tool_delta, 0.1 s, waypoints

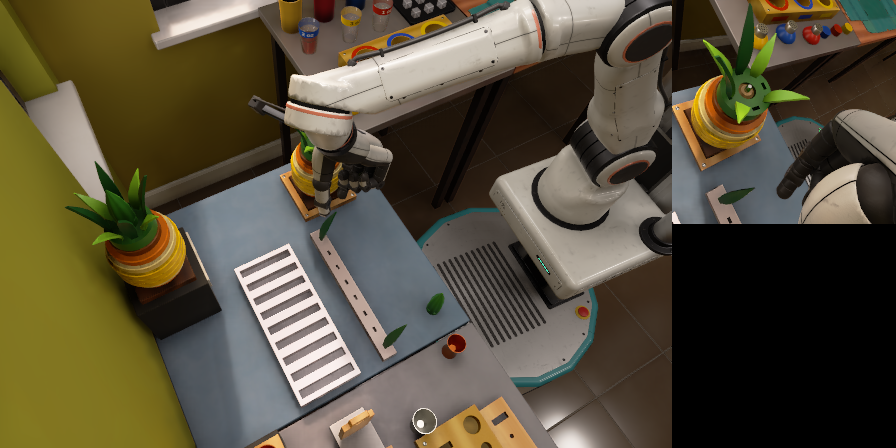R 25 779 478, -11 94 -31, 54 32 78, 22, tips 22 36 176, 22 97 178, 9 62 105, -14 57 94, -30 56 85. Base. Camera 982, 3 88 48, 100 -4 0

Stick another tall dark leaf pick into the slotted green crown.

R502514517501507518500t500500500i500500500m500500500r500500500l501500499 B500500500
